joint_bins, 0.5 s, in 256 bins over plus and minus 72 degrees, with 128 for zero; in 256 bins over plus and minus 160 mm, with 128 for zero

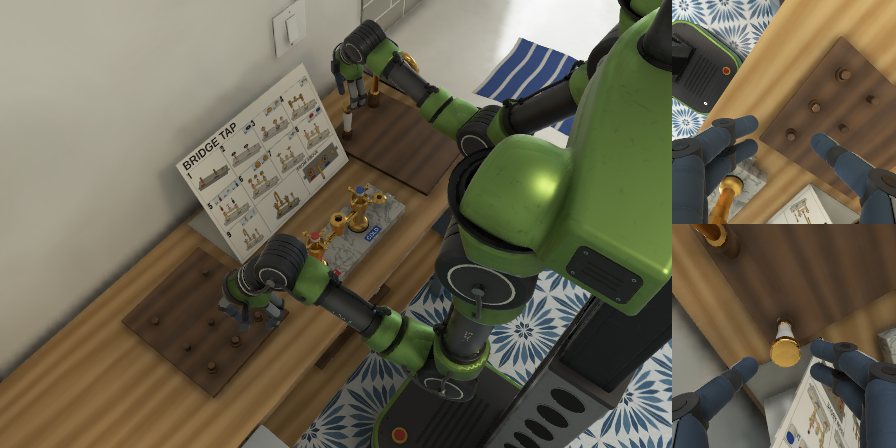R joints 3 26 81 -13 -69 -160, 682 -271 161, 0 0 -100, -93 37 1, 45, tips 0 -31 145, 12 31 146, -12 30 147. L joints 15 -7 126 -12 -80 -164, 441 341 173, 0 0 -100, 83 55 0, 46, tips 0 32 145, 12 -31 147, -12 -30 146. Torso joints 780. Base. Camera -10 644 1262, 35 -44 -83, -78 -62 0

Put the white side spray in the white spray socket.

128 127 123 127 134 130 92 128 128 128 128 128 128 128 128 128 128 128 128 128 128 128 93 128 128 128 128 128 128 128 128 128 128 128 128 128
